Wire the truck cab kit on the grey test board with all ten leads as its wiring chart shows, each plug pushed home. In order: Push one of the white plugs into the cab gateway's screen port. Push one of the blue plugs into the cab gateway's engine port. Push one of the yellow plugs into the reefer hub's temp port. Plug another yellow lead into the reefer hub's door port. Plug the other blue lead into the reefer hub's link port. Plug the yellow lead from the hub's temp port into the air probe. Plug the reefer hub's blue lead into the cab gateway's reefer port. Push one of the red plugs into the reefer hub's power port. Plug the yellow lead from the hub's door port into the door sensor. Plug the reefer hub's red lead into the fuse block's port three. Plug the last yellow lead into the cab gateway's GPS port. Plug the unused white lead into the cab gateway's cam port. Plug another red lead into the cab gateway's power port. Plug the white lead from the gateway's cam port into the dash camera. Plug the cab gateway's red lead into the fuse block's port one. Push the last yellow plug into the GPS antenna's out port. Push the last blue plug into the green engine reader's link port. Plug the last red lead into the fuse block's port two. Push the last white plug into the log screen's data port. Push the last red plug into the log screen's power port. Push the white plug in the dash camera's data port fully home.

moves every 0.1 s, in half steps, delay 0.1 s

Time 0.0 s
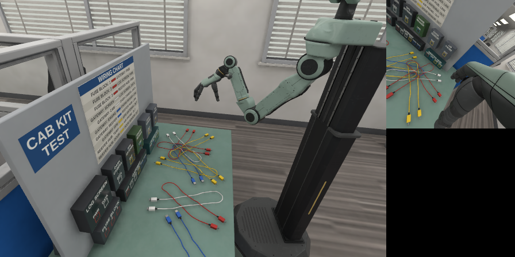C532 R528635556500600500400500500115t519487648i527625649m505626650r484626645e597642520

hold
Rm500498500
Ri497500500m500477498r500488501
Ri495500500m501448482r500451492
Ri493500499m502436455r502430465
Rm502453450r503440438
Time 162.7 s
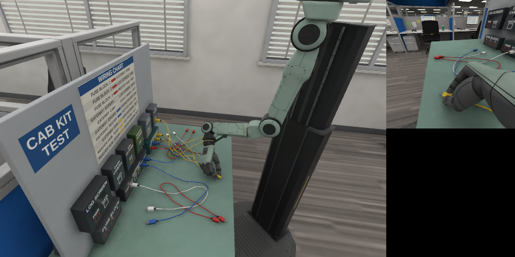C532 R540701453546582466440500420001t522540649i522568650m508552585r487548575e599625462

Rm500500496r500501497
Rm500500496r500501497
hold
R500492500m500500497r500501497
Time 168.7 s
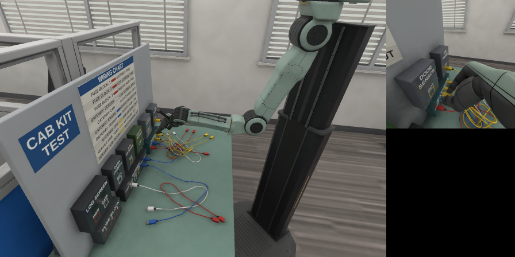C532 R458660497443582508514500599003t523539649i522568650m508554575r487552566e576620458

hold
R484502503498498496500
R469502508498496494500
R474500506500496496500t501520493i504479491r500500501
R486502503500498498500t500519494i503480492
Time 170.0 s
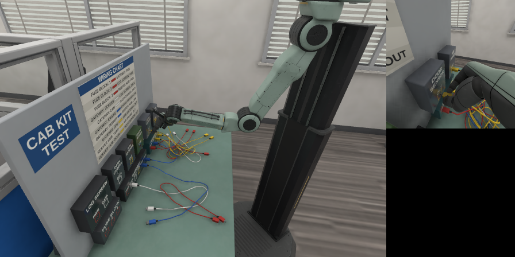C532 R452661499446584506512500599002t522540649i522568651m508554575r487552567e568617459

Rt504531488i507468485
Rt504535485i507465482
R496500500500502500500t505538483i508462479
R492502498500512500500
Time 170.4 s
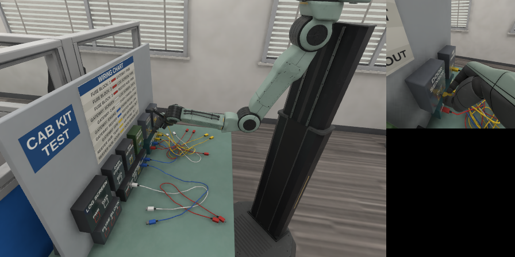C532 R451661499445584506512500599002t522540649i522568650m508554575r487552567e568617459

R486502495500522500500
R484504495500522500500
R484504497500516500500
R482504499500508500500
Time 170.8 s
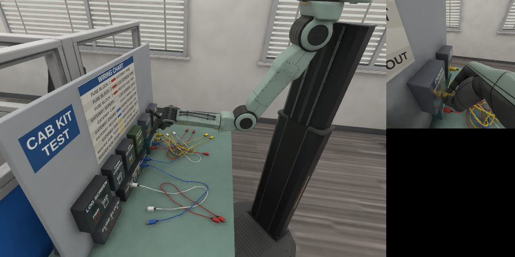C532 R450661498446583512522500597002t521540649i522568650m508554575r487552567e563615458

R478506501
R476506503
R476506503
R480506501t506538483i508462480
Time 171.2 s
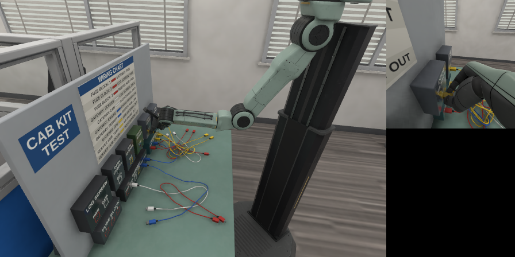C532 R449661498447583515528500596001t519541648i522568650m508554575r487552567e559613458

R480508501500500500500
hold
R482508501
R484508501
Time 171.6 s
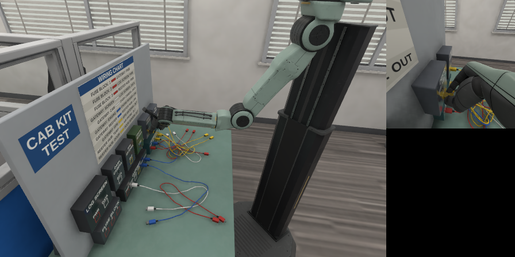C532 R448660498448584516528500596001t518541648i521569650m508554575r487552567e558612458

R496506504500490500500
R508504504500482500500
R508504502
R506502500500496500500
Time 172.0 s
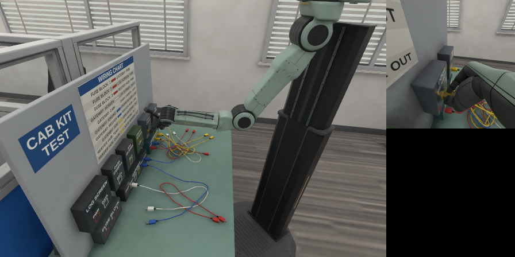C532 R449660499447584512522500598001t519541648i522568650m508554575r487552567e562614458

Rt504538483
hold
hold
Rt501520493i503480492
Rt501500500i500499500
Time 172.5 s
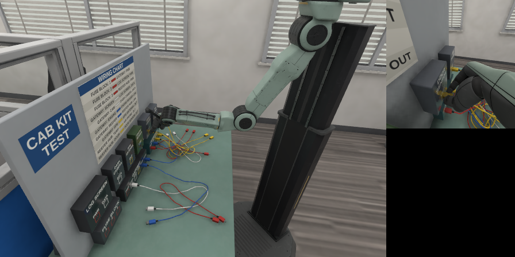C532 R449660499446584511520500598001t520541649i522568650m508554575r487552567e563615458

Rt500499500i500501500
hold
Rt500500499i500501499
hold
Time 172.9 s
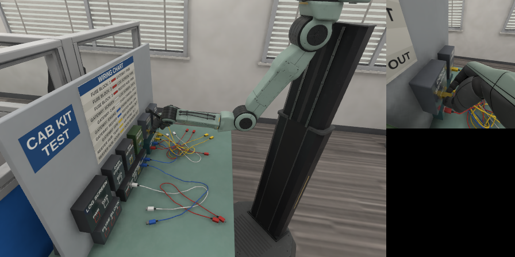C532 R449661499446584511520500598005t520538649i521570651m508554575r487552567e564615458

R500500500t499497500i499505500m500500501r500500501
R500500500t499493500i499510500m500500502r500498505
Rt499492500m500499509r500498506
Rt500497500i500505500m500499506r500499506
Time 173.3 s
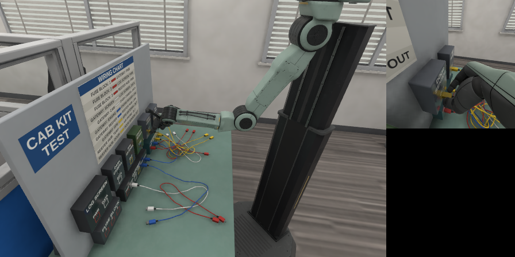C532 R449661499446584511520500598010t520535649i521575650m508554576r487552569e564615458

Rm500499509r500499506
Rt500502500m500500506r500499506
R504492500m500500506r500498505
R510480499
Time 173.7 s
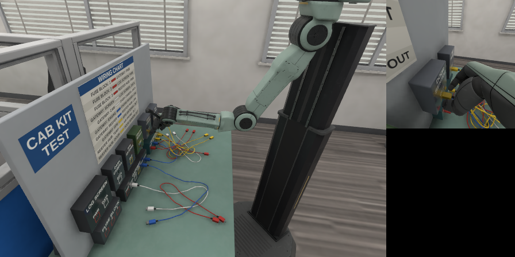C532 R449661499446584511520500598015t519532649i521581650m508552586r487549577e564615458

R520472497
R532468494
R543468493
R549474493
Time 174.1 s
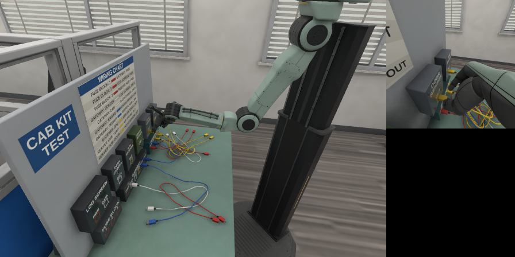C532 R454655498446584511520500598015t519532649i521580650m508552589r487548580e568617458

R546480495
R540484494
R528490496
hold
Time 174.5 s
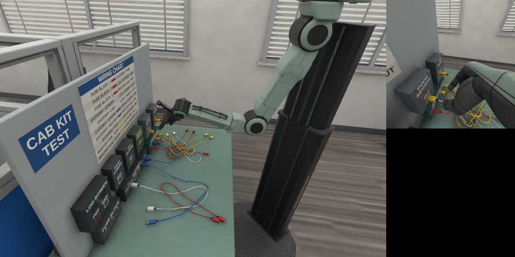C532 R464650497446584511520500598015t519532649i521580650m508552589r487548580e577620457

hold
hold
hold
hold
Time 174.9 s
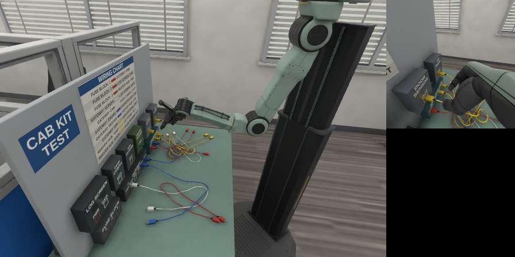C532 R465650496446584511520500598015t519532649i521580650m508552589r487548580e578621457

R538498476t500499500i499500500
R573500456
R588506465498500492500
R589510487497498482500
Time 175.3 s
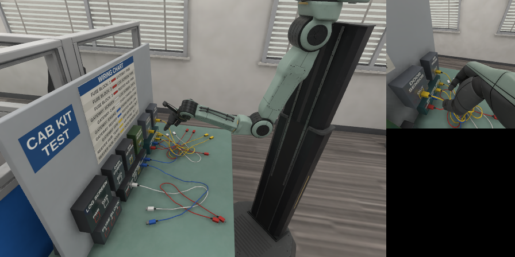C532 R473650492446584511520500598016t519532649i520581650m508552589r487548580e585623456

R585516513498498474500
R580520533496498466500
R578520539496496464500
R580520539496496464500
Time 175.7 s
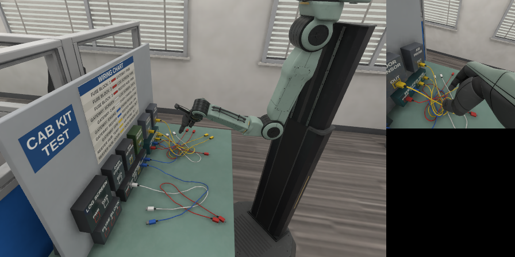C532 R493653493462592509519498598016t519531649i520581650m508552589r487548580e596625457

R582520539496498464500
R582520541496498464500
R580522541496498464500
R578522539496498464500
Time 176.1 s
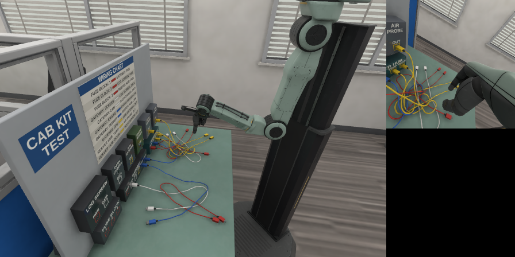C532 R512658502488599505515497599016t519531649i520581650m508552589r487548580e601625458

R580524539496498464500
R580526539496498466500
R580530537496498466500
R578534535496498464500
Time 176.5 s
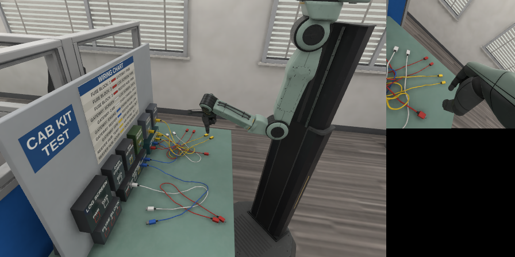C532 R531663511515599501513497599016t519531649i520581650m508552589r487548580e604625458

R572540532494500464500
R566546530494502466500
R559544526496502470500
R551540521496500474500
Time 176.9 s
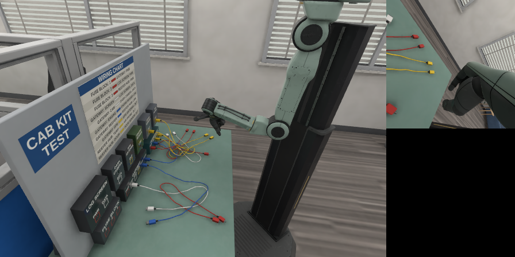C532 R549672518540591496512499599016t519531649i520581650m508553589r487548580e605625458

R543534517495500478500
R533528512497502482500
R518516507499502490500
hold
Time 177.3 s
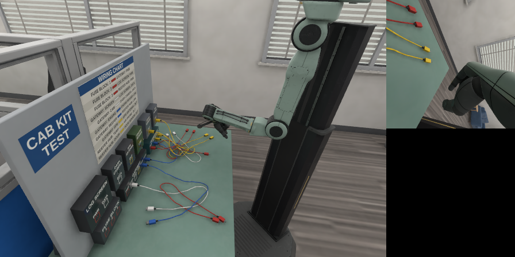C532 R559679521556583492513501599016t519531649i520581650m508552589r487548580e604625458

R500500500
hold
hold
B507500500
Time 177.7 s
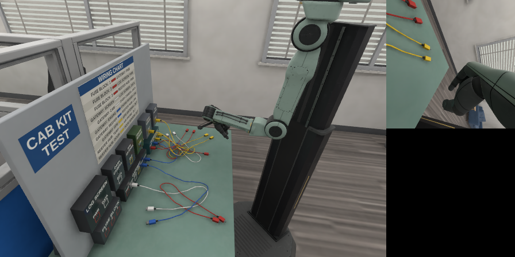C532 R560680522557582492513501599016t519531649i520581650m508553589r487548580e604625459

B520500500
B533500500
B542500500
B548500500
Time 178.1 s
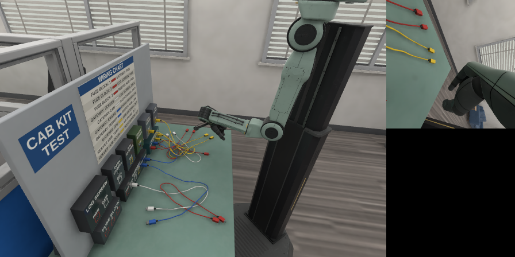C532 R554679518556582491513501599016t519531649i520581650m508553589r487548580e598625454

B550500500
B547500500
B540500500
B529500500
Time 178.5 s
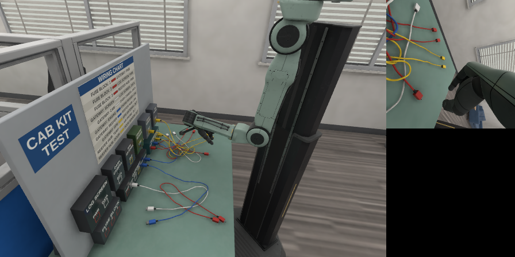C532 R533680505557582492513500599016t519531649i520581650m508552589r487548580e579625443

B516500500
R506498502500500500500
hold
R504500502
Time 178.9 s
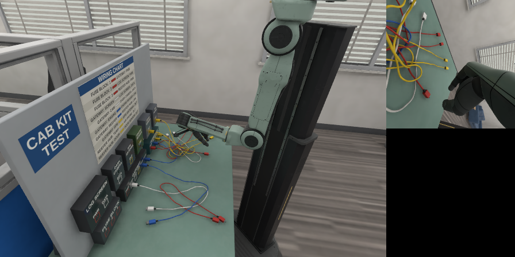C532 R528679501557582492513500599016t519531649i520581650m508553589r487548580e572625438

hold
hold
hold
hold
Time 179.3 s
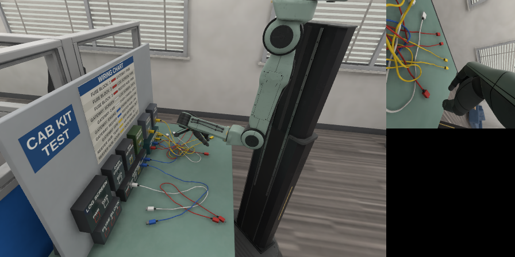C532 R528680501557582492513500599016t519531649i520581650m508552589r487548580e573625438

hold
hold
hold
R502514498
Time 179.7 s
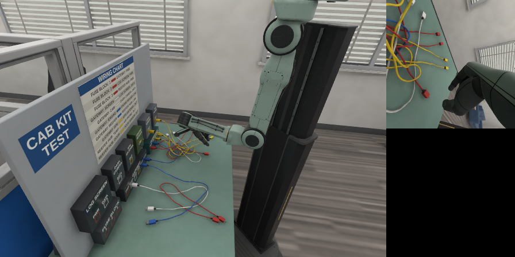C532 R528680502557582492513500599016t519531649i520581650m508553589r487548580e573625438

R506528498
R508528498
R506522498
R502514500
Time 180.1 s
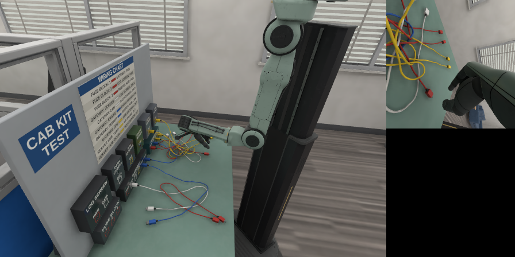C532 R529684501557582492513500599016t519531649i520581650m508552589r487548580e573625438

hold
hold
hold
hold
R494526498502498506500
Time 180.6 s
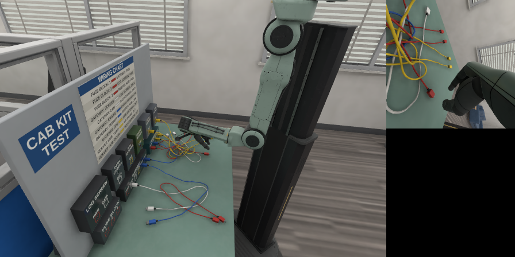C532 R529686501557582492513500599016t519531649i520581650m508552589r487548580e573625438

R486554495501496510500
R490558495
R496546498
R498534500
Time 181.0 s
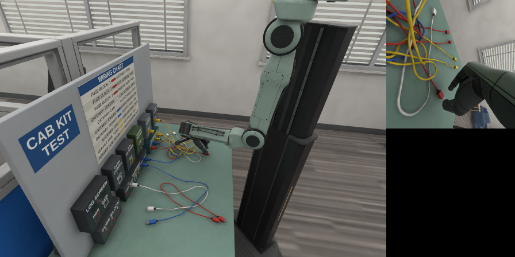C532 R528695501554584493512500599016t519531649i520581650m508552589r487548580e573625438

R498524500
R500512500500500502500
hold
R500504500500500502500
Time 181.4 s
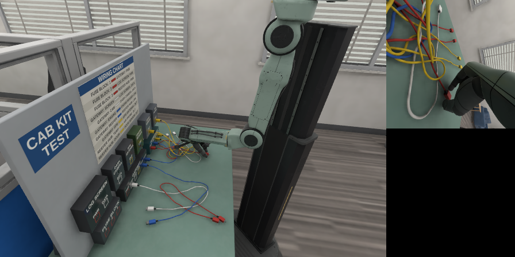C532 R527700501554584494512500599016t519531649i520580650m508552589r487548580e571625439

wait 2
Rt500503500i500496500
Rt500505500i501494500
Ri501494500
Rt500504500i501492499
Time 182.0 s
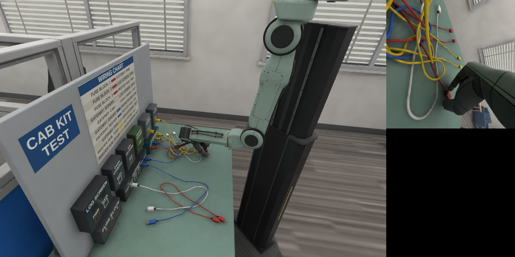C532 R527700501553585494512499599013t519534649i520579651m508553589r487548580e572625439

Rt500504500i501491499
Rt500504500i501491499
Rt500504500i501491499
Rt500504500i501490499
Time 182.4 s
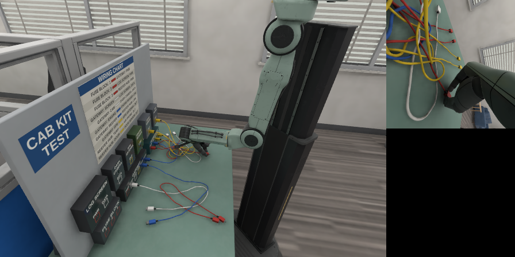C532 R527700501553585494512499599007t519538649i520577651m508553589r487548580e572625439

Rt500504500i502490499
Rt500501500i502489499
R502506496t501512496i503481494m500500499r500500499
Rt503526489i506468486m500500496r500500497
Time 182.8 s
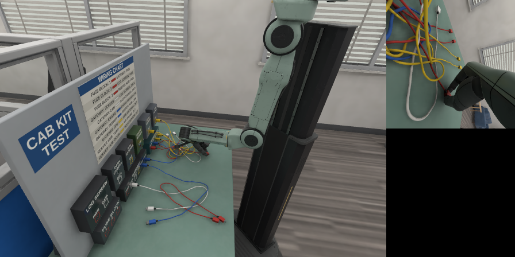C532 R527700501553585494512499599003t520541649i521573652m508553589r487548580e572625439

Rt505538482i509459478r500500496
Ri508460479m500500496
Ri508459479m500500496r500500496
Rm500500496
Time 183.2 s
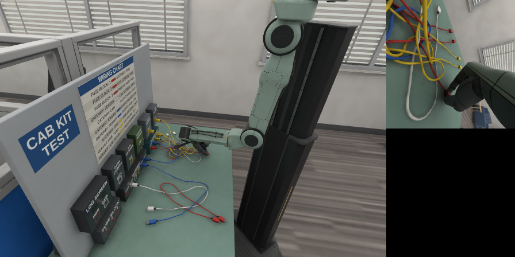C532 R527700501553585494512499599000t519543648i521571651m508553585r487548576e572625439

Rm500500496r500500497
Rm500500496r500501497
hold
R502496496m500500497r500501497
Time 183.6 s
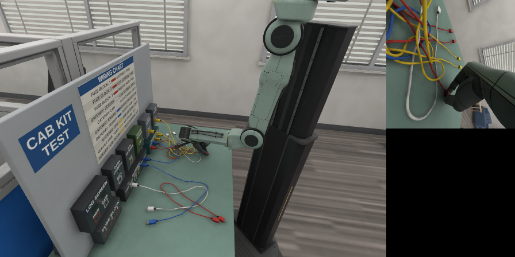C532 R527700501553585494512499599000t519543648i521571651m508553580r487548572e572625439

R502476498
R500460500500494500500t505533485i507462481m500501497r500501498
R500456500500484500500t504527490i506468486r500501498
R500464502500474498500t504524491i505471488m500501498r500501498
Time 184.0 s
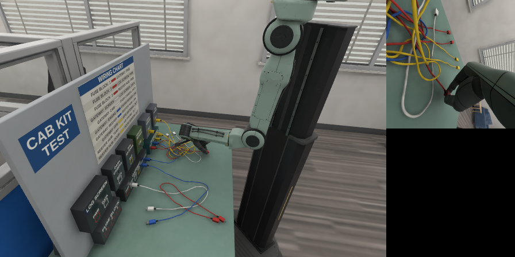C532 R527695501553585495510500600000t519543648i522571651m509553577r487550569e574625438

R498478504500468498500t504528489i506468486r500502499
R498486502500466498500t505532486i507465483
R498488502502464498500t505536484i508461481
R500488504502464498500t505537482i508460479
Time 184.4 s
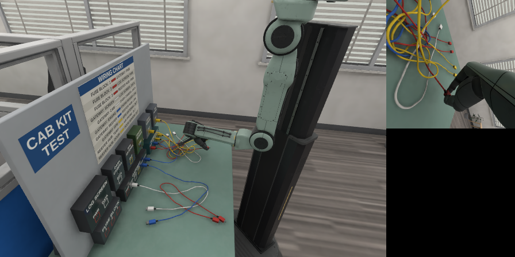C532 R527689502554584507487500599001t520543648i521571651m509554575r487552567e582625434

R500488504500464498500m500500501
R500488502500464500500
R500488502500464500500
R502488504502464500500
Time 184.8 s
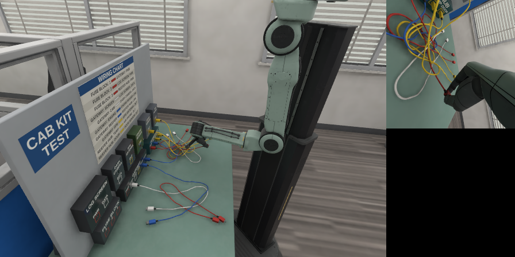C532 R526686503551583522460500592000t520543648i521571651m509554576r487552567e591624430

R502488504502464500500
R502488504500464498500
R502488504500464498500
R502488504502464500500
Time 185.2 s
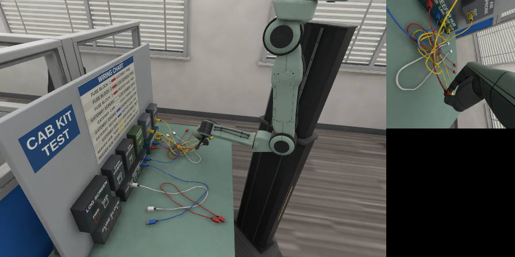C532 R526684505543582536436500577000t520543648i521571651m509554576r487552567e599622425

R500488504502464500500
R500490500500464500500
R498492496500464500500
R494492494500464500500
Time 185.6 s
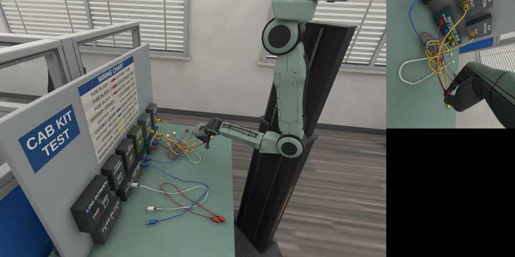C532 R525681506533582547417500556000t520543648i521571651m509554576r487552567e605619418

R494492492498466502500
R495492490500466502500
R495492490500468500500
R494494492498470500500
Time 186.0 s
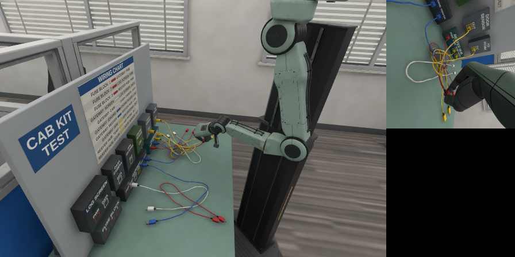C532 R523679504519582555405500532000t520543648i521571651m509554576r487552567e606617410

R494494494498472502500
R492494494498472502500t506536483
R492494492498470500500
R494494492500468500500
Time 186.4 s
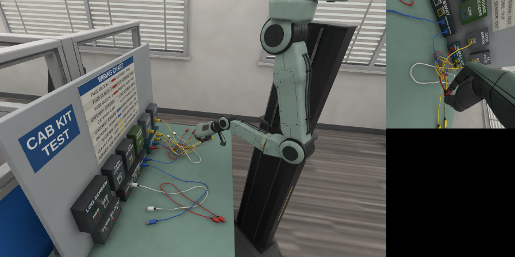C532 R521677503506582557401500510000t520543648i521571651m509554576r487552567e602617405

R492492492498466502500
R492492492498466502500
R490492491498464500500
R490492493498462500500
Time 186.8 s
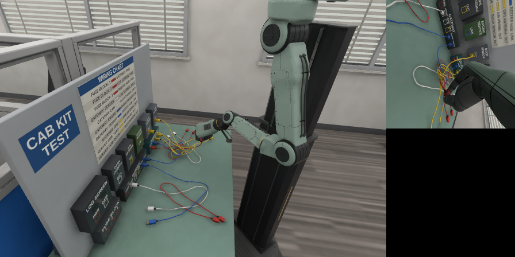C532 R519675501491582557401500485000t520543648i521571651m509554576r487552567e596617402

R490492491498464500500
R487492485498464500500
R481494475498462500500
R470498460498462500500
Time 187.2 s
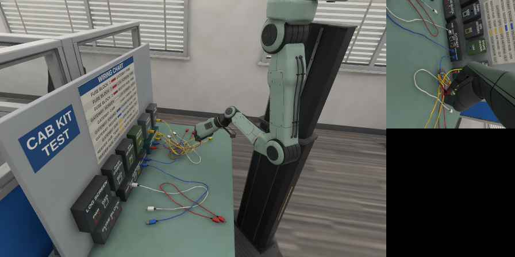C532 R516673498476581553409500458000t520543648i521571651m509554576r487552567e589620406

R461500450498464500500
R459502445498464500500
R459500445498464500500
R459500447498464500500
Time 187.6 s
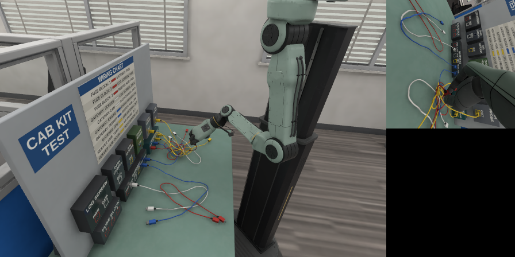C532 R508673488462581544425501434000t520543648i521571651m509554576r487552567e591621411

R459502447498462500500
R457502443498462500500
R454500435498466500500
R453502423496474500500
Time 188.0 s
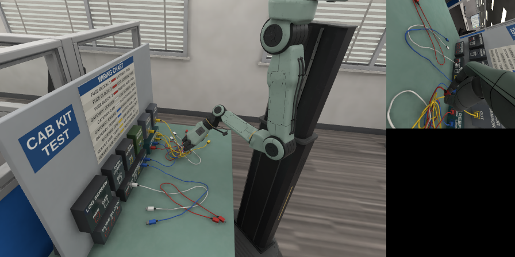C532 R498673475452582532446501416000t520543648i521571651m509554576r487552567e591622417

R453504413496480500500
R453504407498482500500
R453504407498484500500
R453504407498484502500
